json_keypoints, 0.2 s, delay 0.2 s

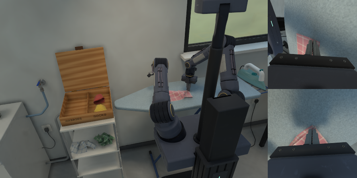R 495 -164 905, 0 0 -100, -72 -69 0, 2. L 517 46 909, -56 1 -83, 83 0 -56, 2. Base. Camera -699 456 1745, 84 -13 -53, -19 -98 -7
{"right": {"points": [495.4, -164.0, 1025.4, 502.9, -156.3, 905.4, 487.4, -171.2, 905.4]}, "left": {"points": [584.1, 45.7, 1008.3, 525.8, 46.4, 902.8, 507.9, 46.4, 915.0]}, "base": [0.0, 0.0, 0.000]}

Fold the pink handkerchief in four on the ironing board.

{"right": {"points": [496.1, -163.2, 1020.1, 510.9, -147.5, 900.0, 480.2, -178.4, 900.1]}, "left": {"points": [589.8, 45.6, 1003.3, 535.4, 46.1, 894.9, 507.0, 46.2, 914.7]}, "base": [-0.1, -0.2, 0.000]}
